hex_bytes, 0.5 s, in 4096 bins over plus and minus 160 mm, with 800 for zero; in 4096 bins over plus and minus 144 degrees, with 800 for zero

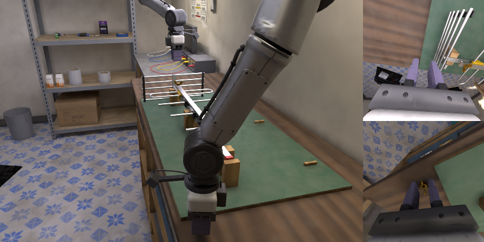R 39 437 442, 0 100 0, 5 0 100, 23. L -24 265 1292, 0 100 0, 25 0 -97, 24. Base. Camera 463, 0 41 91, 100 0 0

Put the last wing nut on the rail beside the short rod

800800800800800804FEA800800800800800800BEA800800800
